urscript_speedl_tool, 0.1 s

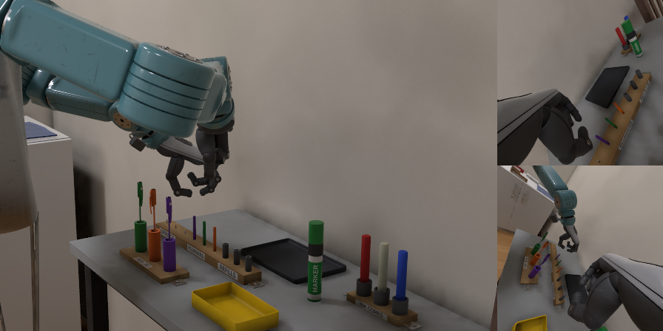R -56 375 1339, 2 99 11, 15 -11 98, 5, tips 17 32 106, 18 62 108, 6 43 74. L -103 494 1601, 10 99 2, -98 10 -20, 5, tips 18 -32 106, 18 -62 108, 6 -43 74. Base. Camera 1384, 0 26 97, 100 -1 0

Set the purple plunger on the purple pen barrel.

speedl(in_tool([-0.006, -0.006, -0.003, 0.00, 0.00, 0.00]), a=5) # right
rq_move(240) # right
set_thumb([0.000, 0.000, 0.000]) # right
set_index([0.000, 0.000, 0.000]) # right
set_middle([0.000, 0.000, 0.000]) # right
speedl(in_tool([0.003, 0.012, 0.124, 0.00, 0.00, 0.00]), a=5) # left
rq_move(242) # left
set_thumb([0.000, 0.000, 0.000]) # left
set_index([0.000, 0.000, 0.000]) # left
set_middle([0.000, 0.000, 0.000]) # left
set_base([0.000, 0.000, 0.00])
